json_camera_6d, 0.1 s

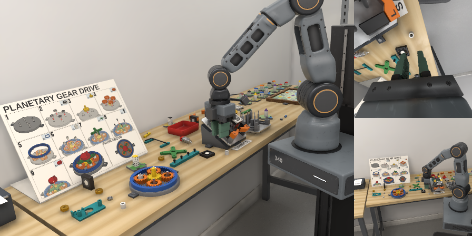R 146 48 1142, 6 95 30, 59 21 -78, 23. Base. Camera 482, -7 -95 -29
{"arm": {"position": [0.146, 0.048, 1.142], "rotation": [0.807, -0.223, 0.547, 0.587, 0.207, -0.782], "gripper": 0.023}, "base": [0.000, 0.000, 0.000]}

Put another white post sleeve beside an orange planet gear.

{"arm": {"position": [0.164, 0.054, 1.156], "rotation": [0.752, -0.245, 0.612, 0.655, 0.179, -0.734], "gripper": 0.023}, "base": [0.000, 0.000, 0.000]}
